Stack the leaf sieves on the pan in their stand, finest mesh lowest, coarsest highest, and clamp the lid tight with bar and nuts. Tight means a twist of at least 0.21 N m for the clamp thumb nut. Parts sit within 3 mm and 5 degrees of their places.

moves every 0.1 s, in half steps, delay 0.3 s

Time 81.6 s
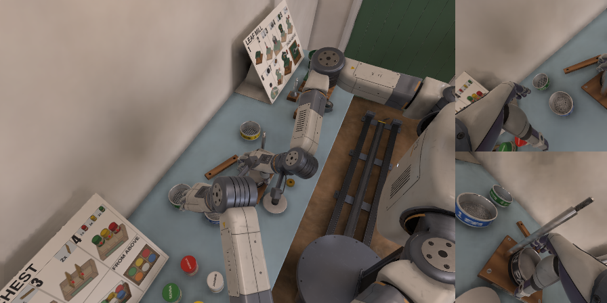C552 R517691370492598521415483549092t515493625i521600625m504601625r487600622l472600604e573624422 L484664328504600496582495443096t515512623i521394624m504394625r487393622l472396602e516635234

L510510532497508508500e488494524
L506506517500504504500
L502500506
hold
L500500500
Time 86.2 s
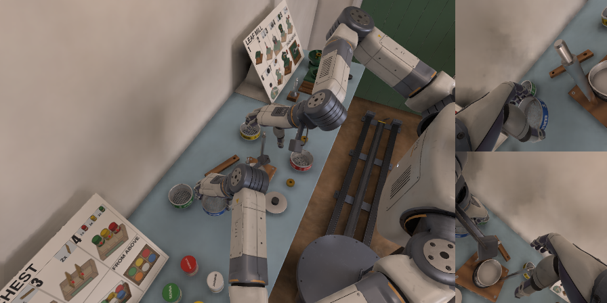C552 R525646376492597521415482549092t515493625i521600625m504601625r487600622l472600604e586597430 L487677342492599490579500438072t516496625i521410626m504408625r488411622l473411609e509637249

R586496555492506490500e592488550 L508446583498494501500
R587494554492506490500 L528450584500494500500
R589494553494506490500 L547450578500494500500
R586494550494506490500 L560450567501494502500e501460585
R573496540495506491500 L573452549501494502500
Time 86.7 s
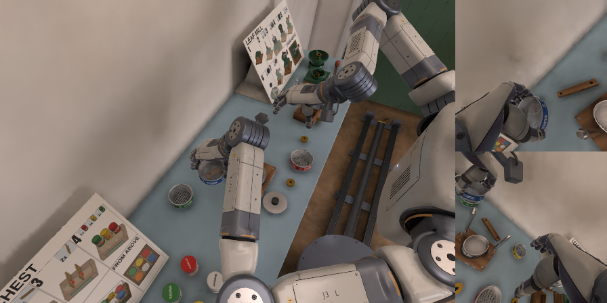C552 R548643392498599516416489553092t515493625i521600625m504601625r487600622l472600604e608593445 L487657358493599489582500443072t516496625i521410626m504408625r488411622l473411609e503629268

R561496530495504493500 L583454532500494500500e509450557
R536498516 L590468512500494500500e512434536
R513498506 L588488496e513428516
L563520491500496500500e508452505
L529544493e503490501
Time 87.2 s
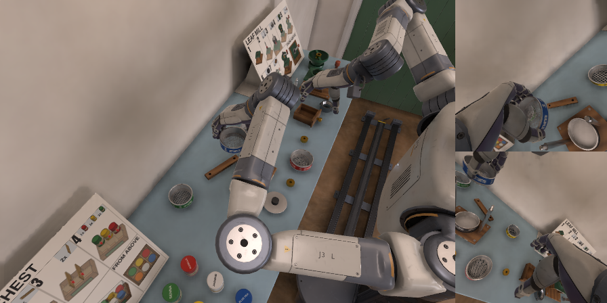C552 R570642404506599510418499557092t515493625i521600625m504601625r487600622l472600604e632598455 L504643374493599489585500448072t516496625i521410626m504408625r488411622l473411609e504618289

L510536498
L503514501
hold
L502500499t498484500i499507501m502506500
hold
